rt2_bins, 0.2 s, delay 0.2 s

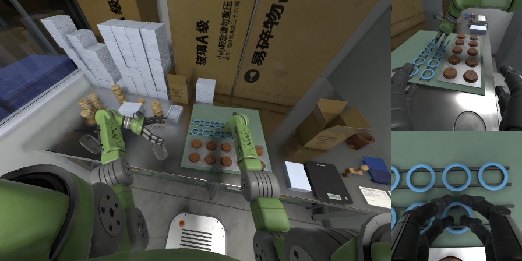R 681 -146 818, 50 0 -87, -1 -100 0, 10, tips 19 -13 147, 18 13 147, -18 12 147, -18 -12 146. L 504 240 978, 15 -90 -40, -99 -17 -1, 126, tips 19 73 146, 18 -73 147, -18 -73 147, -18 73 147. Base. Camera 108 11 1520, 61 8 -79, 13 -99 0

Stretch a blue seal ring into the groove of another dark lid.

0 128 128 120 128 128 128 234 128 128 128 128 128 128 128 128 128 128 128 128 128 128 128 128 128 128 0 128 128 128 128 128 128 128 128 128 128 128 128 128 128 128
